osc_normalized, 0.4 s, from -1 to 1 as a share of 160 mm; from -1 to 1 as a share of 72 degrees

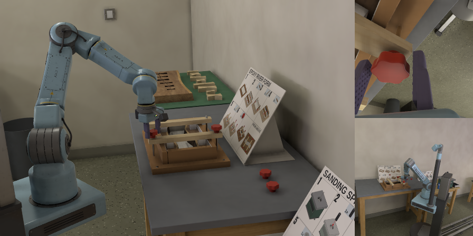R 429 -39 114, 0 0 -100, -97 -23 0, 52. Base. Camera -559 -1313 693, 63 71 -31, 74 -67 -5

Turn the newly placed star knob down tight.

[0.069, -0.091, 0.001, -0.001, 0.002, 0.609, -0.43, 0.000, 0.000, 0.000]
